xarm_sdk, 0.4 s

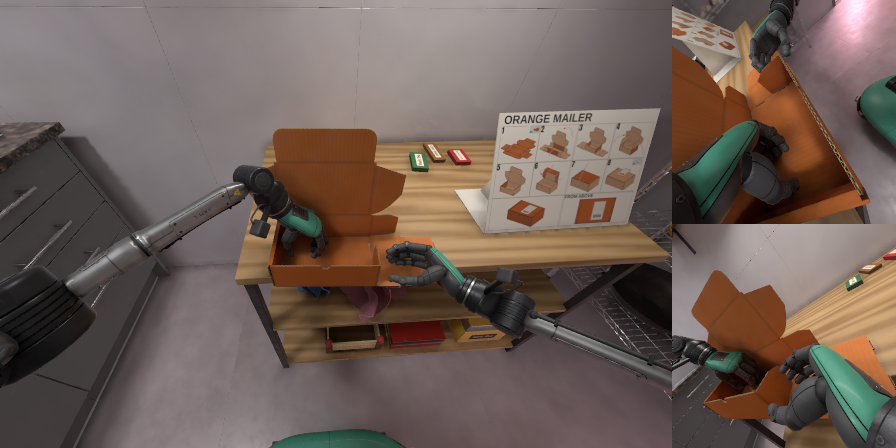R 448 -156 836, 14 96 -23, 99 -13 5, 46, tips 15 17 124, 21 79 125, 4 76 126, -13 77 122, -27 80 109. L 523 44 801, -1 16 -99, -6 99 16, 40, tips 15 -19 125, 21 -75 125, 4 -74 125, -12 -75 122, -28 -76 109. Base. Head -4 38. Camera 142 -5 1286, 70 -5 -72, -7 -100 1
right.set_servo_cartesian([448.1, -155.5, 836.1, 167.6, -76.6, 94.6])
right.set_gripper_position(406)
right.move_thumb(15.2, 16.7, 124.1)
right.move_index(21.0, 79.0, 125.1)
right.move_middle(3.8, 76.2, 125.6)
right.move_ring(-12.8, 76.9, 121.9)
right.move_little(-27.0, 79.5, 109.3)
left.set_servo_cartesian([523.0, 44.0, 801.2, 170.9, 0.1, -176.7])
left.set_gripper_position(353)
left.move_thumb(15.2, -19.4, 124.6)
left.move_index(21.0, -74.6, 124.8)
left.move_middle(4.3, -73.9, 125.3)
left.move_ring(-12.2, -74.7, 121.5)
left.move_little(-27.5, -76.4, 109.3)
base.move(0.0, 0.0, 0.0)
head.move(-4.0, 38.0)

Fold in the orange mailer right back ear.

right.set_servo_cartesian([487.8, -208.1, 840.1, 168.4, -76.8, 93.9])
right.set_gripper_position(398)
right.move_thumb(15.2, 16.7, 124.3)
right.move_index(21.1, 77.2, 125.1)
right.move_middle(3.9, 76.4, 125.6)
right.move_ring(-12.8, 76.3, 121.9)
right.move_little(-27.0, 78.9, 109.2)
left.set_servo_cartesian([522.5, 45.4, 788.8, 169.6, -0.1, -176.6])
left.set_gripper_position(441)
left.move_thumb(15.3, -19.9, 124.6)
left.move_index(21.0, -92.8, 125.3)
left.move_middle(3.3, -74.9, 125.3)
left.move_little(-27.6, -76.5, 109.3)
